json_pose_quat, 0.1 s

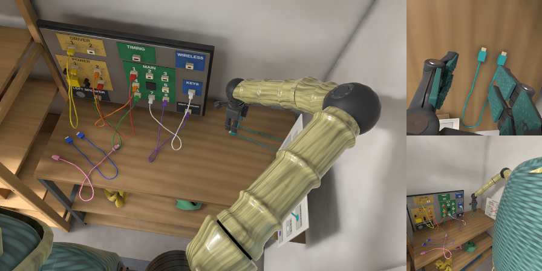R 687 -574 893, 3 -13 -99, 80 -59 10, 54. Camera 33 -214 1954, 49 -17 -85, -21 -98 8
{"arm": {"position": [0.687, -0.574, 0.893], "rotation": [0.064, 0.890, 0.450, -0.013], "gripper": 0.054}}

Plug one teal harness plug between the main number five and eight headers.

{"arm": {"position": [0.706, -0.603, 0.859], "rotation": [0.000, 0.870, 0.492, 0.023]}}
